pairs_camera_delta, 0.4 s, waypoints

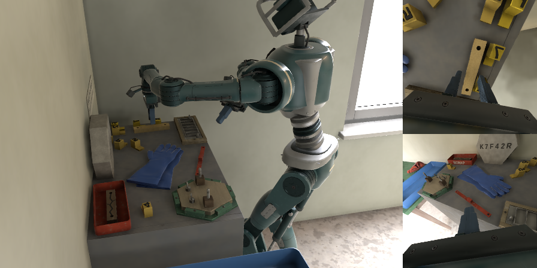R 71 -54 1456, -56 77 -29, -72 -30 62, 0. L -214 -64 1653, 2 90 43, -26 -42 87, 38. Base. Camera 716, -1 -90 -44

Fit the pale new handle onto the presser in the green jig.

L: position x=+0 y=+0 z=+0 grip=+6 | base forward=+0 left=+0 turn_left=+0.0
